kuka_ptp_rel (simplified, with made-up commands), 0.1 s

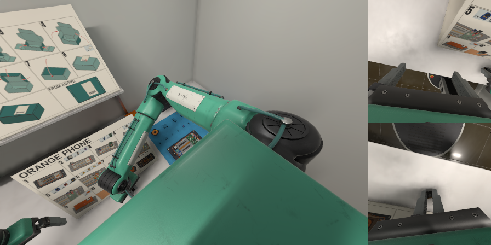R joints 77 2 -118 108 68 -68 -88, 343 73 13, 0 0 -100, -36 93 0, 13. L joints 21 71 -35 137 69 -95 56, 365 334 154, 0 0 -100, 2 -100 0, 110. Torso joints 707. Base. Head -42 53. Camera 109 -47 687, 44 -40 -80, -67 -75 0

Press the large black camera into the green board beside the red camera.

R: PTP_REL {A1 0.06, A2 0.01, A3 0.05, A4 0.04, A5 0.05, A6 -0.03, A7 -0.01}
R: GRIP(0.0)
